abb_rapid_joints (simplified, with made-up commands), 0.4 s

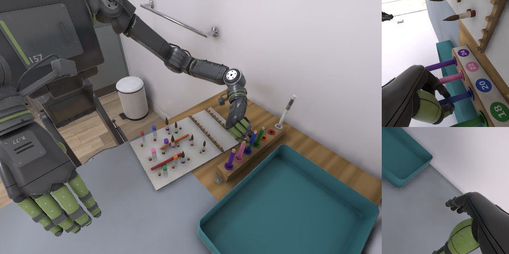R joints 73 34 -57 109 -132 99 -122, 524 -130 245, 0 0 -100, 100 0 0, 96, tips 15 -12 123, 21 106 124, 4 106 125, -13 107 122, -28 104 102. L joints 28 38 -11 75 91 -51 -127, 632 320 96, 88 -1 -48, -1 100 -3, 1, tips 15 -35 124, 16 -59 125, 7 -45 63, -10 -42 56, -22 -41 51. Torso joints 425. Base. Camera 769 -98 570, -48 49 -73, 70 71 2
T_ROB_R: MoveAbsJ [72.7,34.3,-56.6,108.8,-131.6,99.1,-122.3], v10, fine, tool0;
T_ROB_R: g_MoveTo 96.0;
T_ROB_R: Set_thumb [14.9,-12.0,123.1];
T_ROB_R: Set_index [21.1,105.6,124.2];
T_ROB_R: Set_middle [3.9,106.3,125.3];
T_ROB_R: Set_ring [-12.5,106.7,121.6];
T_ROB_R: Set_little [-28.2,104.4,102.2];
T_ROB_L: MoveAbsJ [27.7,37.8,-10.8,75.4,91.2,-51.3,-127.2], v10, fine, tool0;
T_ROB_L: g_MoveTo 1.4;
T_ROB_L: Set_thumb [15.3,-35.4,124.3];
T_ROB_L: Set_index [16.1,-58.6,125.4];
T_ROB_L: Set_middle [6.6,-45.0,62.5];
T_ROB_L: Set_ring [-10.3,-42.2,56.0];
T_ROB_L: Set_little [-21.9,-41.2,50.7];
Set_torso [425.3];
Set_base [0.0,0.0,0.0];

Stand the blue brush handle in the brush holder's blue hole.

T_ROB_L: MoveAbsJ [27.4,37.1,-10.7,74.1,91.7,-51.1,-129.1], v30, fine, tool0;
T_ROB_L: g_MoveTo 0.0;
T_ROB_L: Set_thumb [16.3,-46.2,121.0];
T_ROB_L: Set_index [17.6,-48.3,122.1];
T_ROB_L: Set_middle [6.5,-45.2,63.1];
T_ROB_L: Set_ring [-10.6,-42.4,55.9];
T_ROB_L: Set_little [-21.5,-41.3,50.6];
Set_base [-0.1,0.1,0.0];
